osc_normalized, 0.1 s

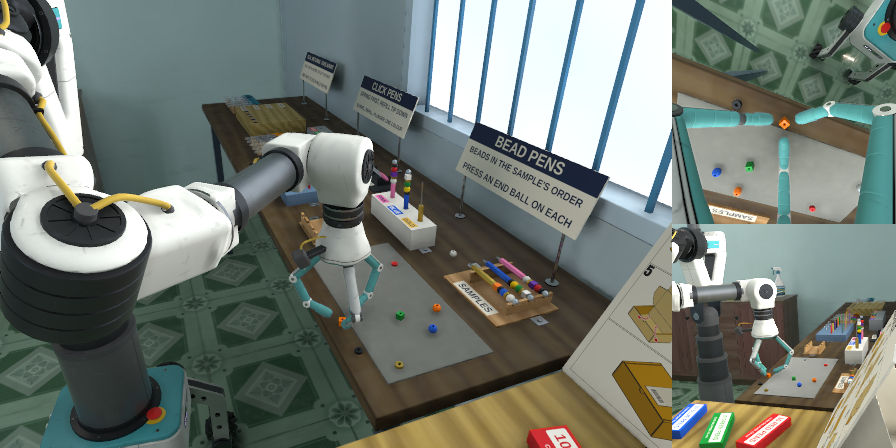R 476 -283 -10, 0 0 -100, 0 100 0, 34, tips 0 -23 167, 21 11 167, -20 12 167. Base. Camera 332 -883 506, 19 87 -46, 98 -22 0

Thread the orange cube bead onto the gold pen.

[0.000, 0.000, -0.014, 0.000, 0.000, 0.000, 0.71, 0.000, 0.012, 0.000, -0.009, -0.006, 0.000, 0.009, -0.008, 0.000, 0.000, 0.000, 0.000]
